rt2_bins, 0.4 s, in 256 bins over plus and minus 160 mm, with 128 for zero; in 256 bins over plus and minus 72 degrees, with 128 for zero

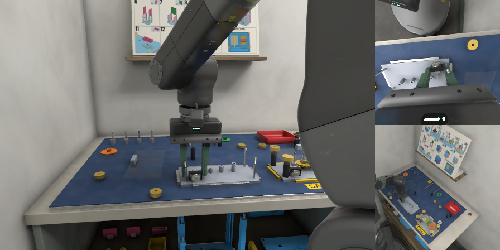R 319 255 837, 0 0 -100, -34 94 0, 36. Base. Camera -165 143 1074, 94 25 -25, 26 -97 0

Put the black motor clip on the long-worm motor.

0 128 128 143 128 128 128 173 128 128 128
